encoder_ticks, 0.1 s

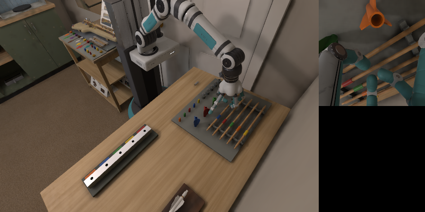R joints 0 40 76 1 55 -7, 742 0 59, 17 1 -99, 98 11 17, 18, tips 0 -17 132, 111 -36 131, 11 14 133, -10 14 133, -112 -37 130. Torso joints 530. Base. Camera 977 -563 718, -55 34 -76, 63 76 -11
2053,2498,2909,2061,2673,1967,18,0,-17,132,111,-36,131,11,14,133,-10,14,133,-112,-37,130,530,0,0,2048

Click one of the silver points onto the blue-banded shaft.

2056,2507,2914,2062,2658,1963,18,0,-17,132,113,-37,128,10,14,133,-10,14,132,-112,-36,130,530,0,0,2048
